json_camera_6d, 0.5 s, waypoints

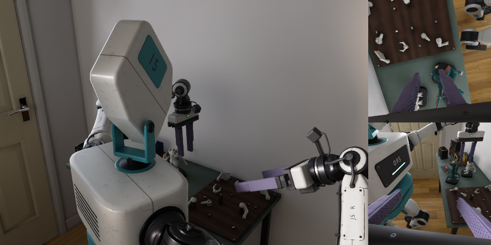R 187 155 856, -70 25 67, 67 -10 73, 128. L 6 113 1305, 6 94 33, -68 29 -67, 44. Camera 1533, -1 -93 -37
{"right": {"position": [0.187, 0.155, 0.856], "rotation": [-0.258, -0.961, 0.098, 0.670, -0.105, 0.735], "gripper": 0.128}, "left": {"position": [0.006, 0.113, 1.305], "rotation": [0.730, 0.186, -0.658, -0.681, 0.285, -0.675], "gripper": 0.044}}

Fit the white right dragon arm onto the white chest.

{"right": {"position": [0.187, 0.155, 0.857], "rotation": [-0.257, -0.962, 0.097, 0.670, -0.105, 0.735], "gripper": 0.128}, "left": {"position": [0.033, 0.204, 1.254], "rotation": [0.770, 0.390, -0.505, -0.625, 0.299, -0.721], "gripper": 0.044}}
